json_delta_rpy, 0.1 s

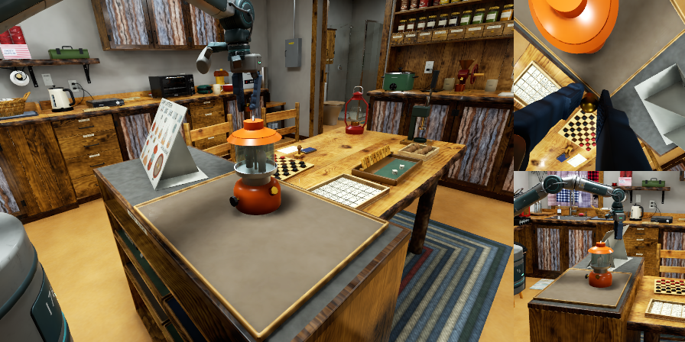R 723 213 267, 1 0 -100, -52 85 0, 25. Camera 251 -470 388, 56 74 -37, 79 -61 -5

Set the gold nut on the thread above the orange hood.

{"arm": {"position": {"x": -14.6, "y": -15.0, "z": 13.3}, "rotation": {"roll": 0.2, "pitch": 0.0, "yaw": 5.3}, "grip": 0.21}}
